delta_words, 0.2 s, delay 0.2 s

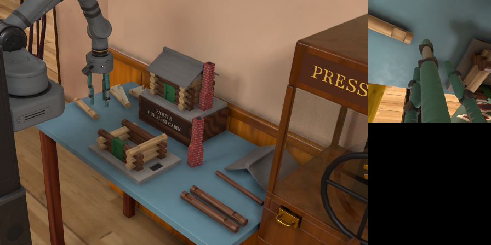R -275 890 1679, 0 100 -1, 96 0 27, 54. Base. Camera 997, 3 50 87, 100 -7 0

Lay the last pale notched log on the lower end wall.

R left 62 down 37 away 83 ccw 17 B500500500
